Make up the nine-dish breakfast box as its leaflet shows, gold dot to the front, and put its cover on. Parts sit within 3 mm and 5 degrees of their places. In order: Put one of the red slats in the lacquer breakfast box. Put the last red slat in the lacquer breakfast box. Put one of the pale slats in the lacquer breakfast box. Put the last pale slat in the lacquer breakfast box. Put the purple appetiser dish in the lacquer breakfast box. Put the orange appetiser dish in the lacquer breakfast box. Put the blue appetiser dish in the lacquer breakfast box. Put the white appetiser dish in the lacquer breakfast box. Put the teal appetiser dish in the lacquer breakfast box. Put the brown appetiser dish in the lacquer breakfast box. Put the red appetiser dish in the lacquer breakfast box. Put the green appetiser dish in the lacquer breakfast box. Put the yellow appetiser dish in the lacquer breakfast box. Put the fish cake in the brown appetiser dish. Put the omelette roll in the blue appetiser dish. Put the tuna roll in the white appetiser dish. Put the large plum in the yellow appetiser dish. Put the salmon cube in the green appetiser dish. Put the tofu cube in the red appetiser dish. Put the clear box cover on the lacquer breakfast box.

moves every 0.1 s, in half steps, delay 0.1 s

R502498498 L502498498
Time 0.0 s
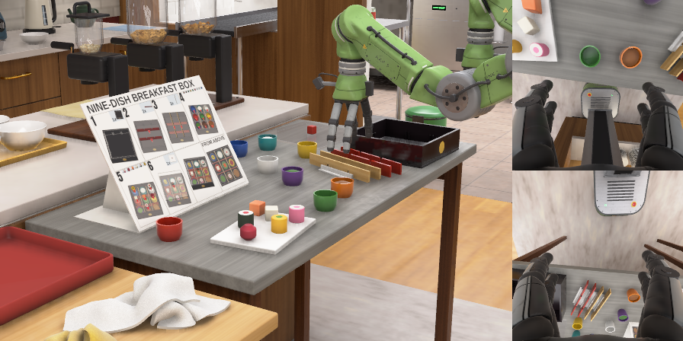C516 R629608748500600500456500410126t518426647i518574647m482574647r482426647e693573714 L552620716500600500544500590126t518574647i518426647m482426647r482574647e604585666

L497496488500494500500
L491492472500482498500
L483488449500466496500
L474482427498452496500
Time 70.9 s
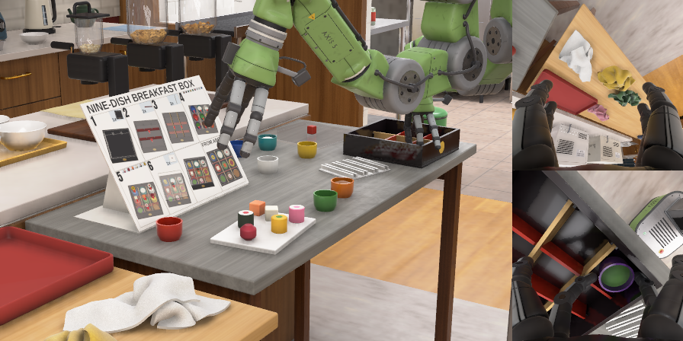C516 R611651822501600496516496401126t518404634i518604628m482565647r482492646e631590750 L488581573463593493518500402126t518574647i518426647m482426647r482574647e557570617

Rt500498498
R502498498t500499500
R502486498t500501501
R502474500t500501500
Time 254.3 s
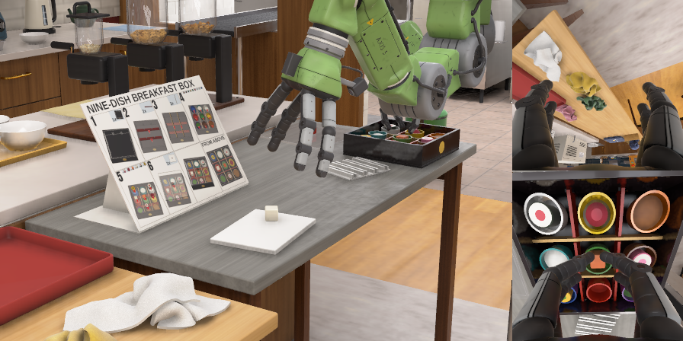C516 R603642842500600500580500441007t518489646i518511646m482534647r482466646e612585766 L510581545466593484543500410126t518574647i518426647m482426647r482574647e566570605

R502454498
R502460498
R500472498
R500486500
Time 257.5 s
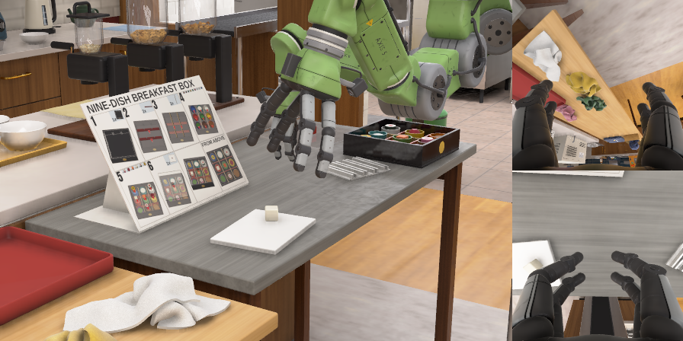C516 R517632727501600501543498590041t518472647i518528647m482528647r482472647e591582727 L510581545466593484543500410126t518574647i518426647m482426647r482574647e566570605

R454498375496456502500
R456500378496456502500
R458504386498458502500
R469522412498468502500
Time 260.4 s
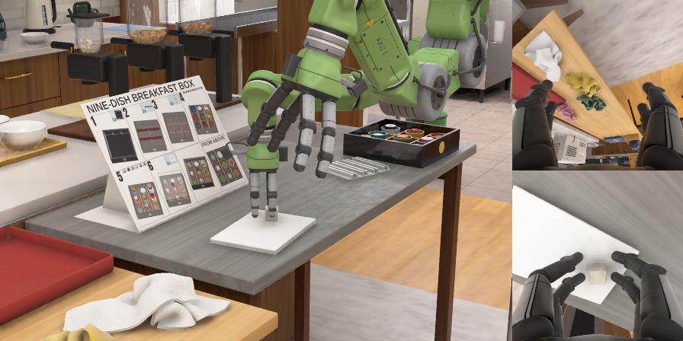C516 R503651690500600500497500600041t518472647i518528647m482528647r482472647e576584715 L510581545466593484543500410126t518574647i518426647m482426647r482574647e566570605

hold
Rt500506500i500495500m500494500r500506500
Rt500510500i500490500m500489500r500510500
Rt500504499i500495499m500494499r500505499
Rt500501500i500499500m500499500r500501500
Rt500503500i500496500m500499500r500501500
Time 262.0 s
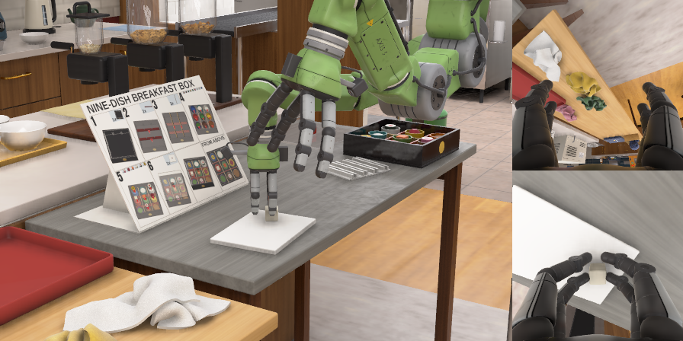C516 R503651690500600500497500600011t518485644i518512644m482520647r482480647e576584715 L510581545466593484543500410126t518574647i518426647m482426647r482574647e566570605

R502460502
R502438502500502500500
R505426510500504500500
R514426537500514500500
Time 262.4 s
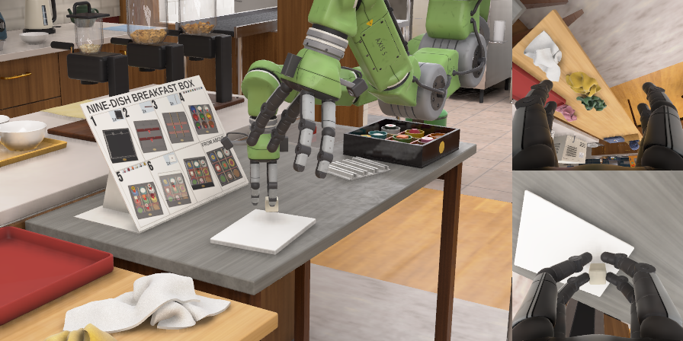C516 R503644690500600500497500600011t518485644i518512644m482520647r482480647e576582715 L510581545466593484543500410126t518574647i518426647m482426647r482574647e566570605

R528440572500526498500
R539464600500538498500
R544488618500546498500
R548500627500550498500
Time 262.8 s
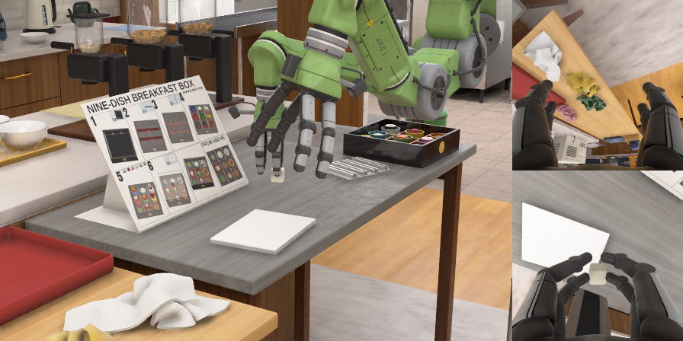C516 R508631706499600499519501598011t518485644i518512644m482520647r482480647e585582723 L510581545466593484543500410126t518574647i518426647m482426647r482574647e566570605

R549500629502550498500
R549500627502550498500
R551500627502550498500
R551502627502550498500
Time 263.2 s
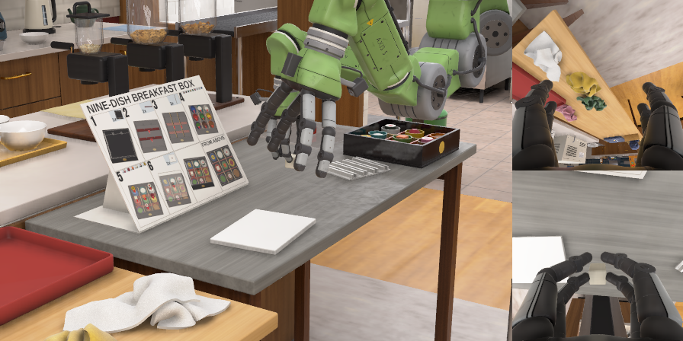C516 R518631733499600499553501585011t518485644i518512644m482520647r482480647e596584730 L510581545466593484543500410126t518574647i518426647m482426647r482574647e566570605

R551500627502550498500
R554502625502550498500
R554502625502550498500
R554500625502550498500
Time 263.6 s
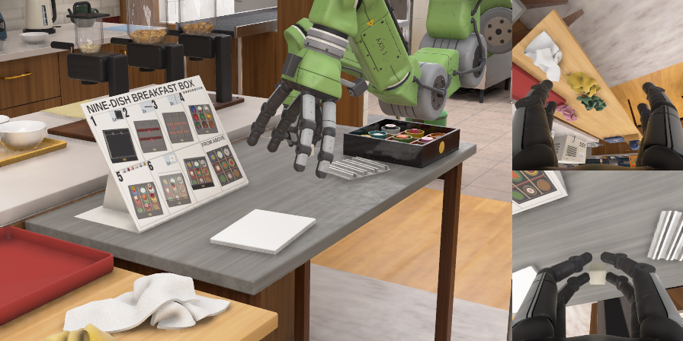C516 R529632759499600499579501561011t518485644i518512644m482520647r482480647e601585735 L510581545466593484543500410126t518574647i518426647m482426647r482574647e566570605

R556500625502550498500
R560500623502550498500
R568500618502550500500
R578500610502550500500
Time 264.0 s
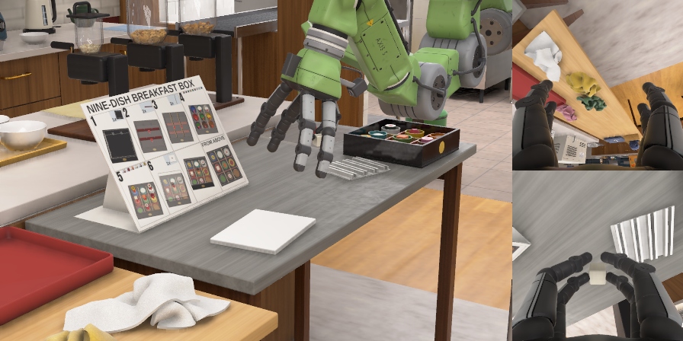C516 R539632782500600499594500533011t518485644i518512644m482520647r482480647e601585739 L510581545466593484543500410126t518574647i518426647m482426647r482574647e566570605

R591500601502552498500
R601500591502552498500
R606500584502550498500
R608500580502550498500
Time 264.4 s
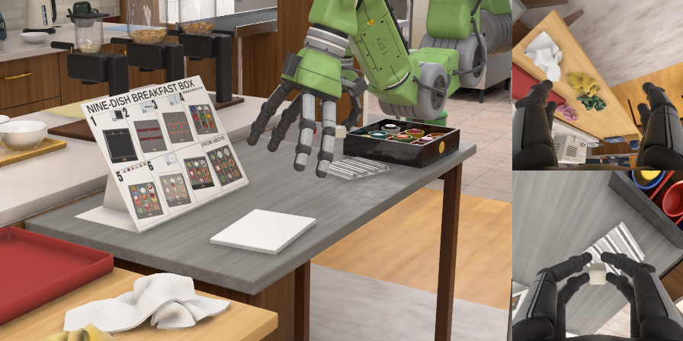C516 R560632805499600499600501492011t518485644i518512644m482520647r482480647e605585745 L510581545466593484543500410126t518574647i518426647m482426647r482574647e566570605

R608500580500550498500
R606500578500548498500
R602502573502546498500
R589510561502540498500
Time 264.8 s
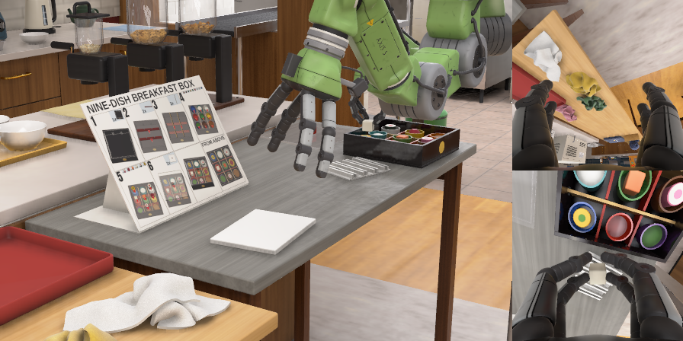C516 R579632820499600499592500461011t518485644i518512644m482520647r482480647e608585751 L510581545466593484543500410126t518574647i518426647m482426647r482574647e566570605

R570516548502532498500
R541524528500518498500
R515528511
R504518500502502500500
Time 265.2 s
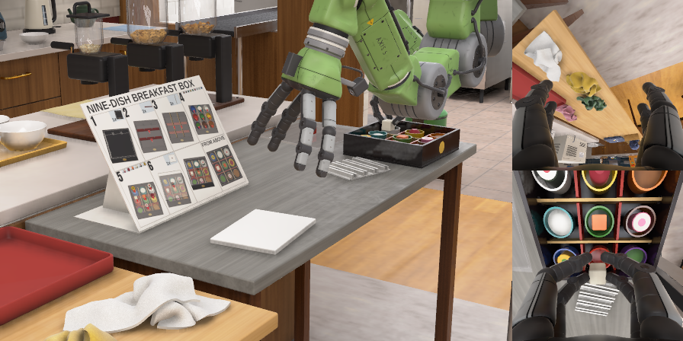C516 R593635830500600499581500442011t518485644i518512644m482520647r482480647e610585756 L510581545466593484543500410126t518574647i518426647m482426647r482574647e565570605

hold
hold
R502500500
R504502500
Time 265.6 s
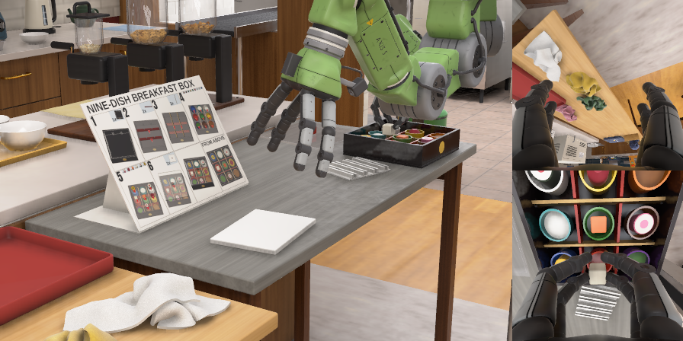C516 R593637830500600500581500441011t518485644i518512644m482520647r482480647e611587756 L510581545466593484543500410126t518574647i518426647m482426647r482574647e566570605

R506512500
R506524498500498500500
R504532498
R504534500
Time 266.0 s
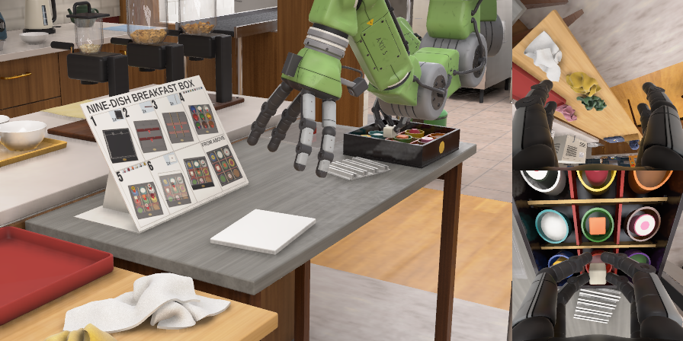C516 R594641830500600500581500442011t518485644i518512644m482520647r482480647e611588755 L510581545466593484543500410126t518574647i518426647m482426647r482574647e565570605

R502530500
R502520498
R502510498
hold
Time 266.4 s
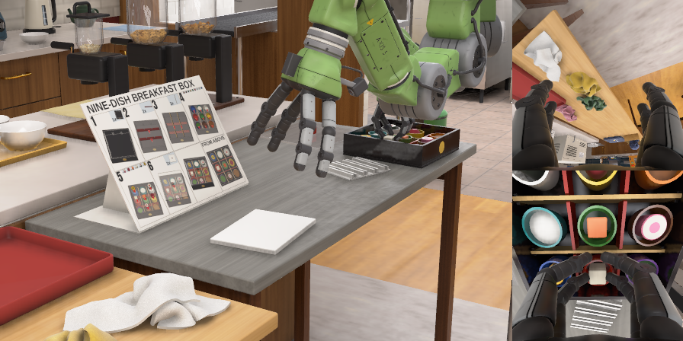C516 R594646830500600500581500442011t518485644i518512644m482520647r482480647e611590755 L510581545466593484543500410126t518574647i518426647m482426647r482574647e565570605

hold
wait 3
R500500498
hold
R502498498
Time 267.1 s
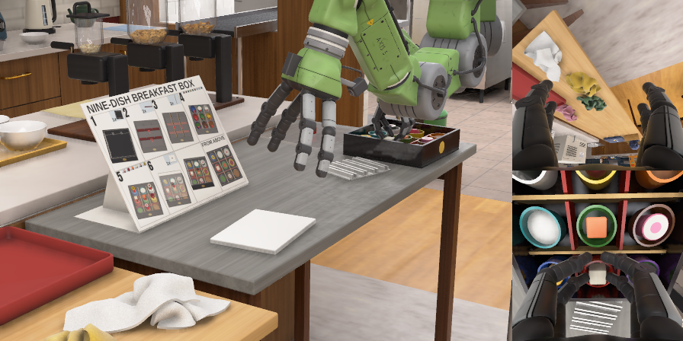C516 R594647830500600500581500442011t518485644i518512644m482520647r482480647e611590755 L510581545466593484543500410126t518574647i518426647m482426647r482574647e566570605

hold
hold
Rm500492497
Rt500496501i500505501m500497498r500503498
Rt500488502i500514502m500506500r500495500
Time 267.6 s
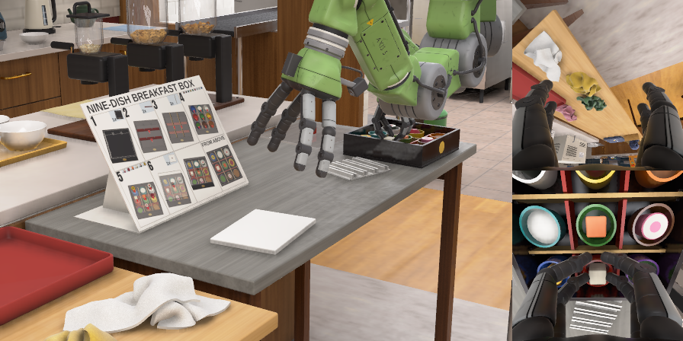C516 R594647829500600500581500442011t518485644i518512644m482520646r482480647e611590755 L510581545466593484543500410126t518574647i518426647m482426647r482574647e566570605

Rt500483502i500519502m500512500r500489500
Rm500513500r500488500
Ri500510501m500509500r500491500
Rm500504500
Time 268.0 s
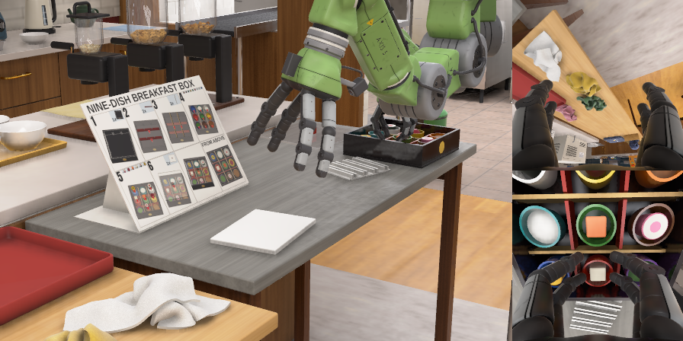C516 R594647829500600500581500442045t518469647i518529646m482531646r482470646e611590755 L510581545466593484543500410126t518574647i518426647m482426647r482574647e566570605

hold
hold
hold
R502484500
R502464500
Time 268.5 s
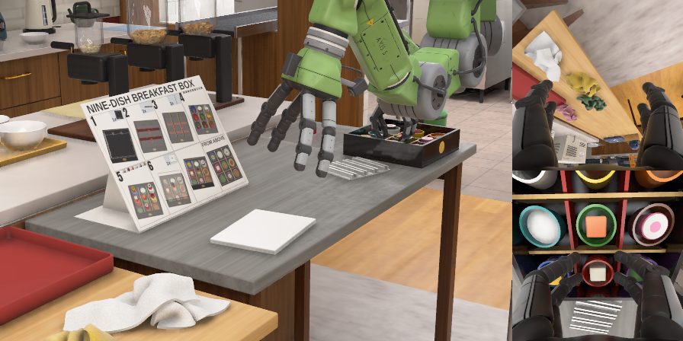C516 R594647829500600500581500442049t518468647i518532647m482533646r482467646e611590755 L510581545466593484543500410126t518574647i518426647m482426647r482574647e566570605

R500446500
R500438500
R502448500
R502464500
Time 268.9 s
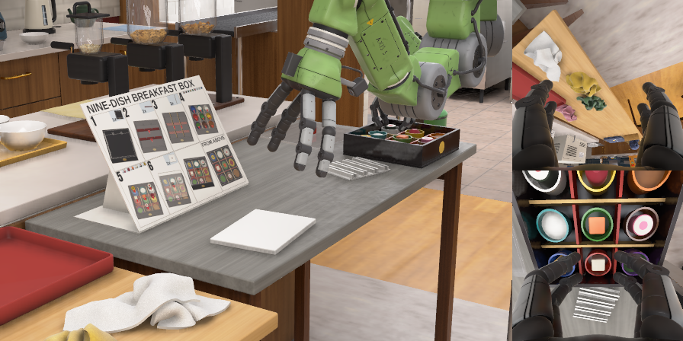C516 R594637830500600501581501442049t518468647i518532647m482533646r482467646e611587755 L510581545466593484543500410126t518574647i518426647m482426647r482574647e566570605

R502480500
hold
hold
hold
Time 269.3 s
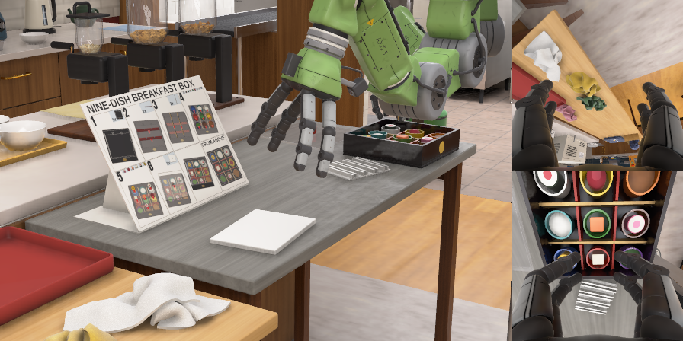C516 R594632829500600500581500442049t518468647i518532647m482533646r482467646e611584756 L510581545466593484543500410126t518574647i518426647m482426647r482574647e566570605

B501500500
B507498500
B519495500
B532491500
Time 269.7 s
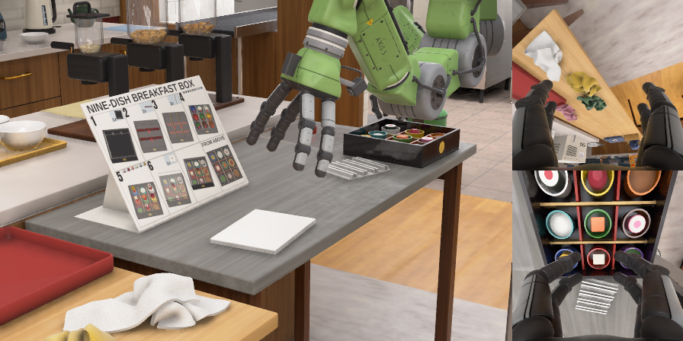C516 R594631830499600500581501442049t518468647i518532647m482533646r482467646e610584756 L509581546466593484543501410126t518574647i518426647m482426647r482574647e565570606

B542488500
B549486501
B552486501
B550487500
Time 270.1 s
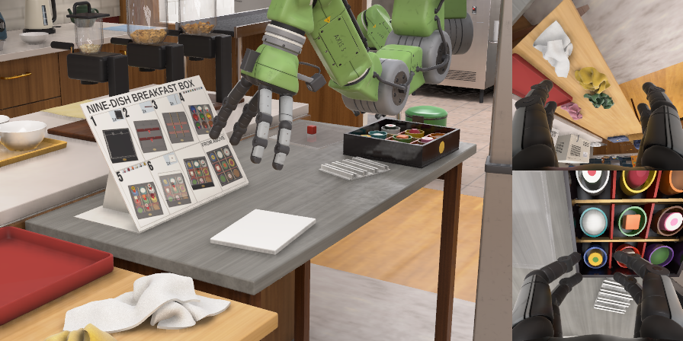C516 R576632841500600500581500442049t518468647i518532647m482533646r482467646e596584766 L492581557466593484543500410126t518574647i518426647m482426647r482574647e550570615

B544488500
B535490500
B523494501
hold
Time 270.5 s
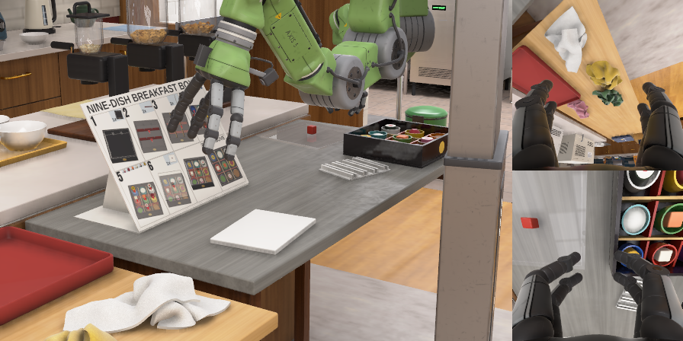C516 R560632852500600500581500442049t518468647i518532647m482533646r482467646e577584778 L476581568466593484543500410126t518574647i518426647m482426647r482574647e533570627

hold
hold
hold
hold
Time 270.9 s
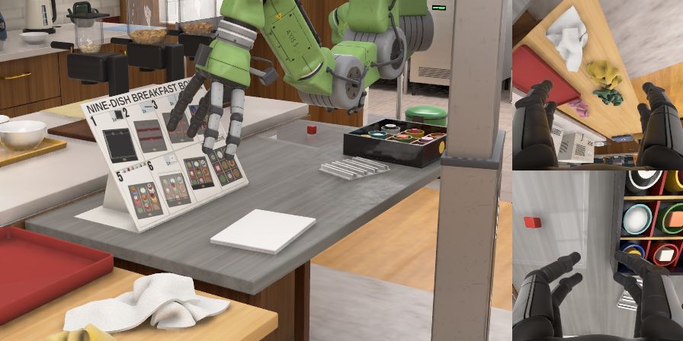C516 R561631851499600500581501442049t518468647i518532647m482533646r482467646e577584778 L478581567466593484543500410126t518574647i518426647m482426647r482574647e533570627

hold
hold
hold
hold
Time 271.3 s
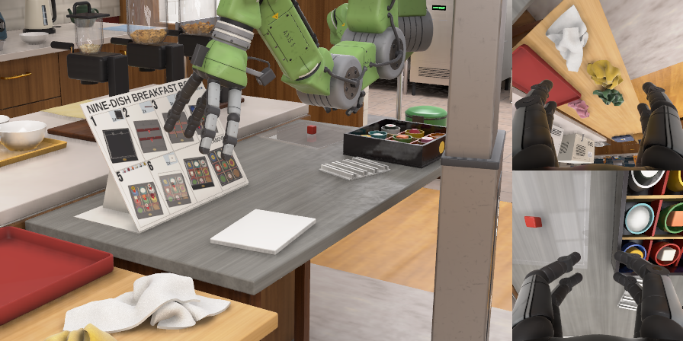C516 R560632852500600500581500442049t518468647i518532647m482533646r482467646e577584778 L476581567466593484543500410126t518574647i518426647m482426647r482574647e532570627

hold
hold
R498500508500512500500t500501500i500499500m500499500r500501500
R493500518500526500500t500506499i500492499m500492499r500508499
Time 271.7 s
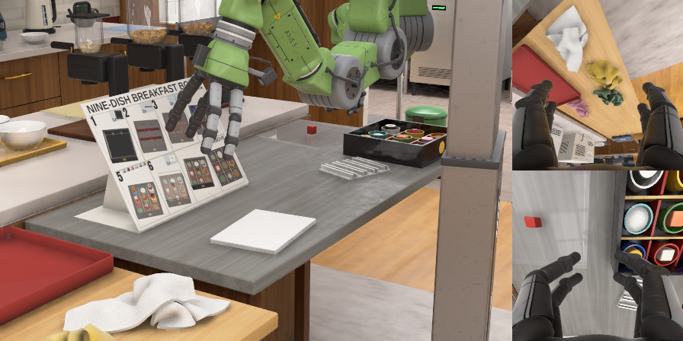C516 R560632852500600500579500439049t518468647i518532647m482532646r482467646e577584779 L477581567466593484543500410126t518574647i518426647m482426647r482574647e532570627

R490500530500540500500t500502500i500498500m500498500r500502500
R488500537500554500500t500504499i500494499m500494499r500506499
R484498547500570500500t500499501i500501501m500501501r500499501
R479498551500580500500i500501500
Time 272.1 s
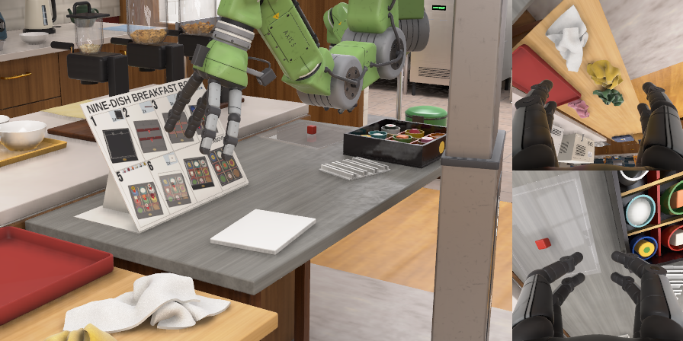C516 R557632860500600500550500414040t518472646i518527646m482527646r482472646e575584787 L477581567466593484543500410126t518574647i518426647m482426647r482574647e532570627

R477498553502584500500
R475498553502584500500i500501500
R471498555502584500500
R469498552502586502500
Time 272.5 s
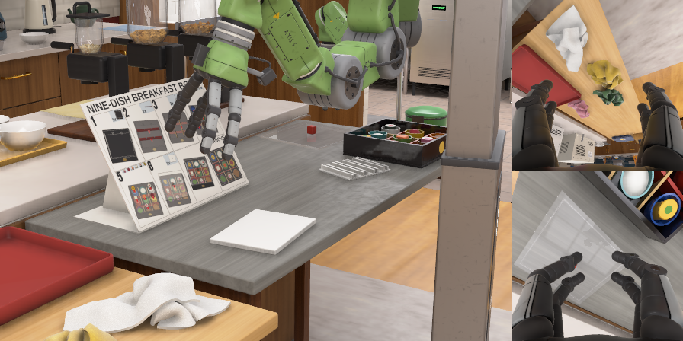C516 R552632872501600499491499400043t518471647i518529647m482529647r482471647e571581799 L477581567466593484543500410126t518574647i518426647m482426647r482574647e532570627

R469498552502584502500
R469504550502580500500
R476526539502562500500
R485548523502540502500
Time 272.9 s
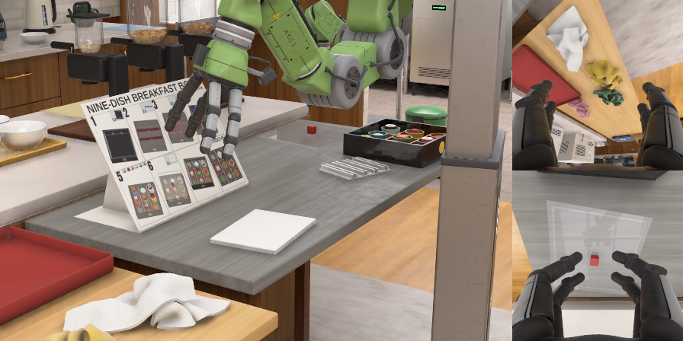C516 R545634882501600499439500421043t518471647i518529647m482529647r482471647e566576809 L477581567466593484543500410126t518574647i518426647m482426647r482574647e532570627

R493550510502518502500
R500536502502506500500
R502520500
R502506498
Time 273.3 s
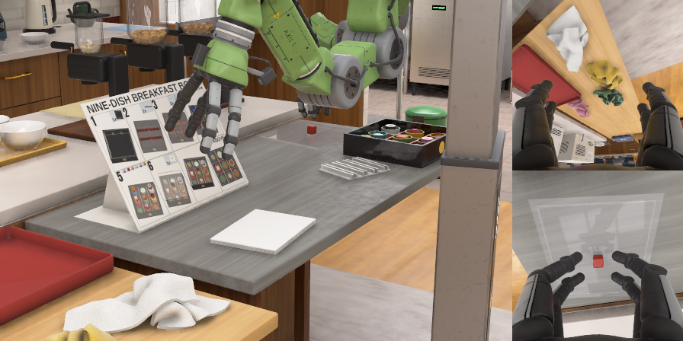C516 R544642884500600499432500426043t518471647i518529647m482529647r482471647e566576810 L477581567466593484543500410126t518574647i518426647m482426647r482574647e532570627

hold
hold
R502512496
R504526496500498500500
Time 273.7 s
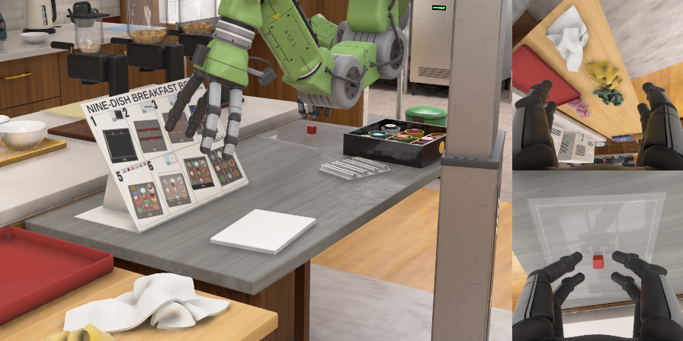C516 R544643884500600500432500426043t518471647i518529647m482529647r482471647e566577810 L477581567466593484543500410126t518574647i518426647m482426647r482574647e532570627

R504538494500496500500
R504540496502496502500
R502536496
R502524498
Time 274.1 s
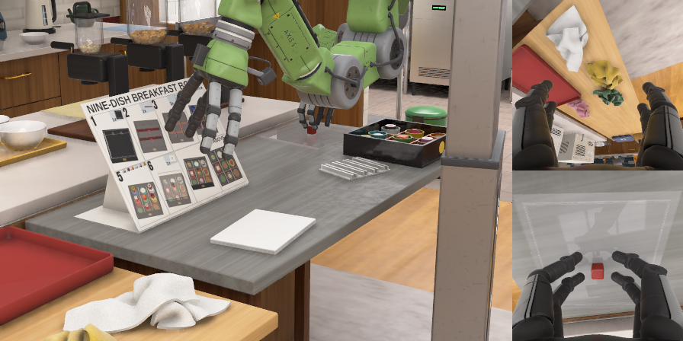C516 R545651883500600500434500425043t518471647i518529647m482529647r482471647e566578810 L477581567466593484543500410126t518574647i518426647m482426647r482574647e532570627

R500512500
hold
R502498498
hold
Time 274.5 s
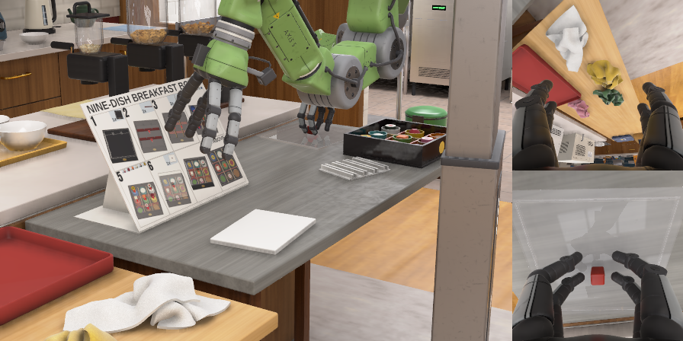C516 R544654883500600500434500425043t518471647i518529647m482529647r482471647e566578810 L477581567466593484543500410126t518574647i518426647m482426647r482574647e532570627

Rt500504500i500497500m500497500r500503500
Rt500506500i500495500m500494500r500506500
Rt500506500i500495500
Rt500506500i500495500m500494500r500506500
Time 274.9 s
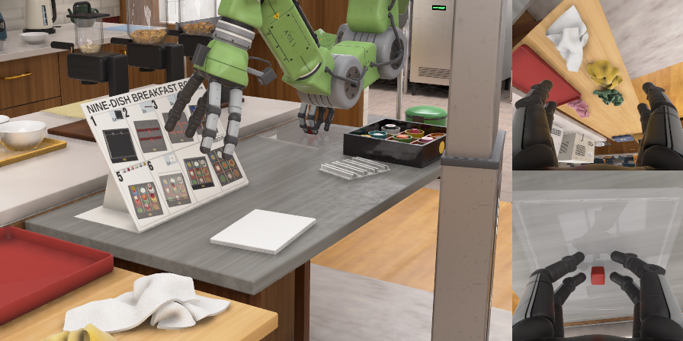C516 R545653883500600500434500425034t518476647i518525647m482525647r482475647e566578810 L477581567466593484543500410126t518574647i518426647m482426647r482574647e532570627

Rt500506500i500495500m500494500r500506500
Rt500506500i500495500m500494500r500506500
Rt500506500i500495500m500494500r500506500
Rt500506500i500495500m500494500r500506500
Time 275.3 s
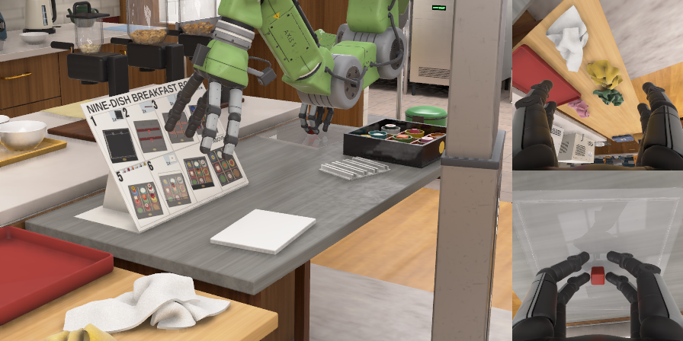C516 R545653883500600500434500425023t518482647i518521647m482519647r482481647e566578810 L477581567466593484543500410126t518574647i518426647m482426647r482574647e532570627

Rt500506500i500495500m500494500r500506500
Rt500506499i500495500m500499499r500501499
Rt500506500i500495500
Rt500506500i500495500r500500499
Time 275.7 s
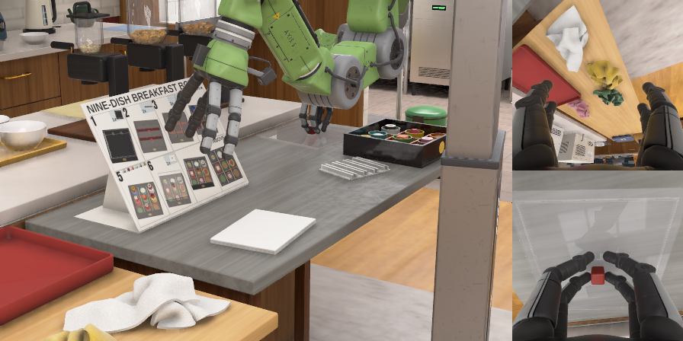C516 R545653883500600500434500425009t518490647i518514647m482518647r482482647e566578810 L477581567466593484543500410126t518574647i518426647m482426647r482574647e532570627

Rt500505500i500495500
Rt500504500i500495500
Ri500495500
Ri500495500m500499500
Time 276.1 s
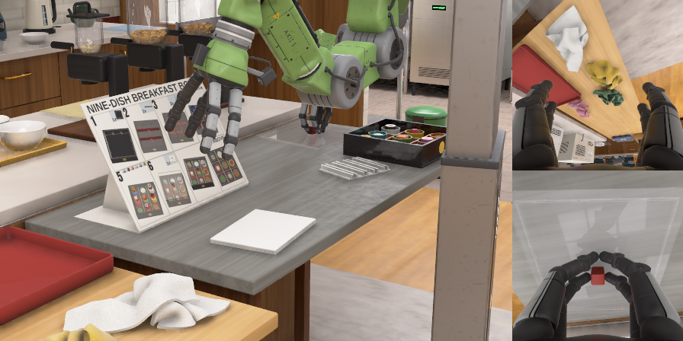C516 R545654883500600500434500425000t518495647i518510647m482518647r482482647e566578810 L477581567466593484543500410126t518574647i518426647m482426647r482574647e532570627

Rt500501499i500498499r500502499
Rt500508496i500490495m500489496r500511496
Rt500516491i500478488m500477490r500523490
Rt500524486i500468479m500466482r500534482
Rt500524485i500466477m500465480r500535480
Rr500535480
hold
R502486498
R502470498
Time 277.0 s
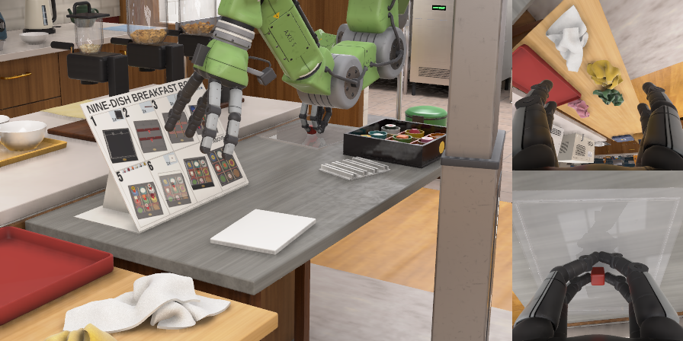C516 R545654883500600500434500425000t518498646i518507646m482516646r482484646e566578810 L477581567466593484543500410126t518574647i518426647m482426647r482574647e532570627

R500444500
R500422500500500500500
R517414489500490500500
R541418474500470500500
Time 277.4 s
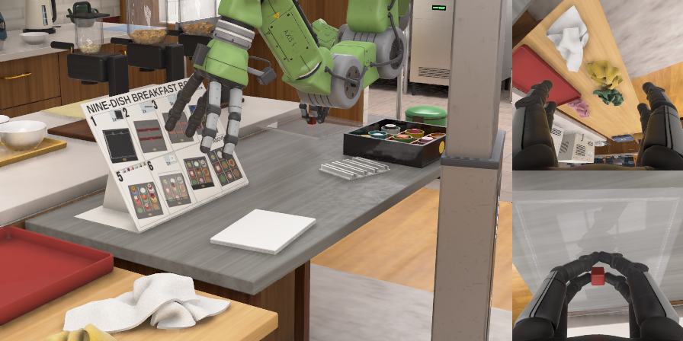C516 R545641883500600500435500424000t518498646i518507646m482516646r482484646e567578808 L477581567466593484543500410126t518574647i518426647m482426647r482574647e532570627

R572440458498450500500
R597468445498432500500
R611492436498420500500
R614498432498416498500
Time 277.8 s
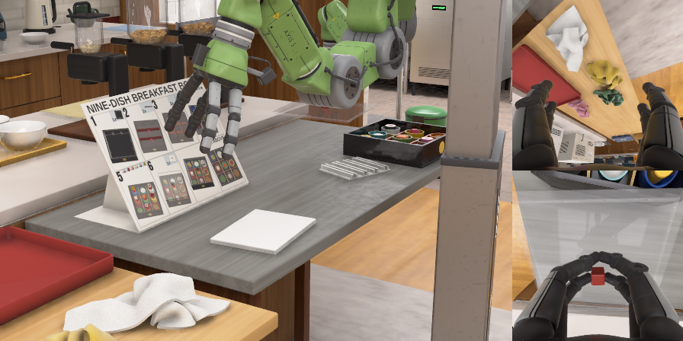C516 R558632875499600501463500407000t518498646i518507646m482516646r482484646e573582800 L477581567466593484543500410126t518574647i518426647m482426647r482574647e532570627

R612498434498414498500
R608498433498414498500
R606500433498416500500
R604500433498418500500
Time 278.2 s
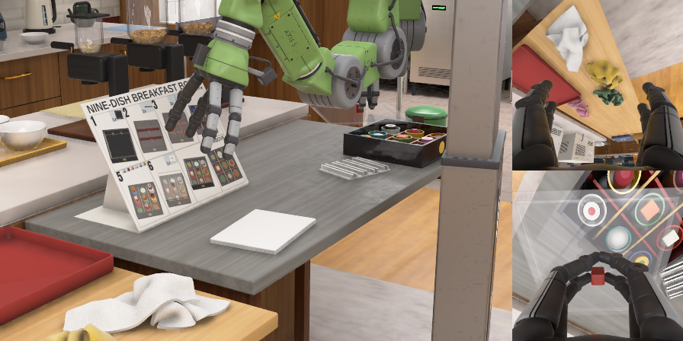C516 R581632861500600501524501403000t518498646i518507646m482516646r482484646e583586786 L477581567466593484543500410126t518574647i518426647m482426647r482574647e532570627

R595498439500424498500
R581498446500432498500
R560504459498448498500
R537512474498470500500
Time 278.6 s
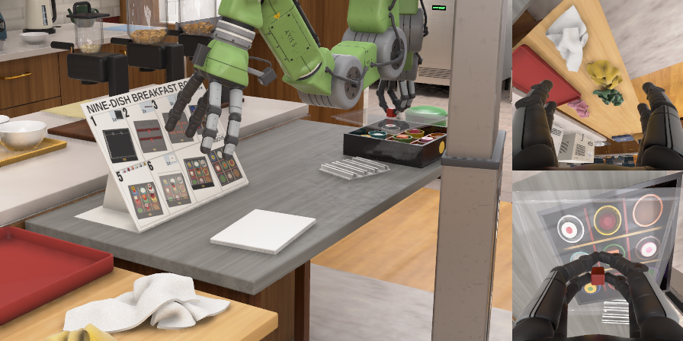C516 R602632847500600501574501433000t518498646i518507646m482516646r482484646e588585773 L477581567466593484543500410126t518574647i518426647m482426647r482574647e532570627

R519514487498486500500
hold
hold
hold
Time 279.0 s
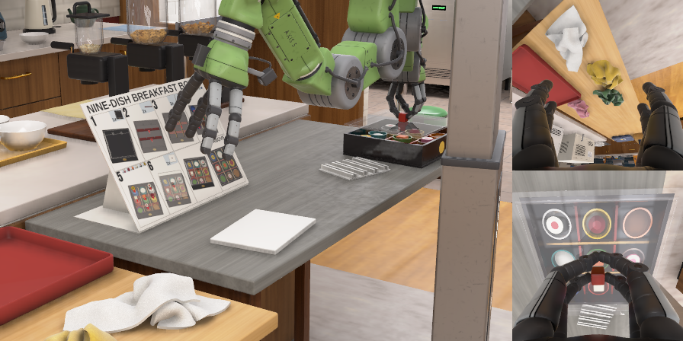C516 R606634845500600500581500441000t518498646i518507646m482516646r482484646e588585771 L477581567466593484543500410126t518574647i518426647m482426647r482574647e532570627

hold
R502510498
R500520500500498500500
R500522500
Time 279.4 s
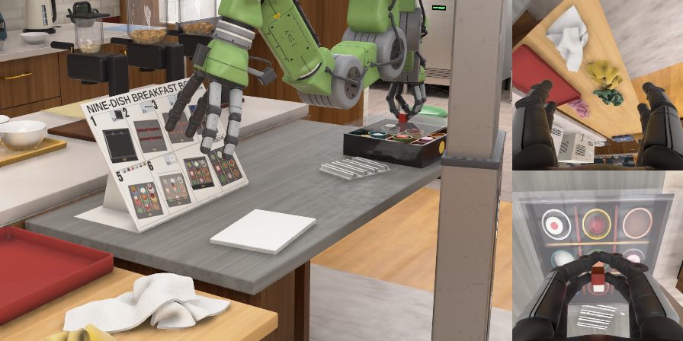C516 R606636845500600500581500441000t518498646i518507646m482516646r482484646e588586771 L477581567466593484543500410126t518574647i518426647m482426647r482574647e532570627

R500516500
R502512500
R502510498
R500506498
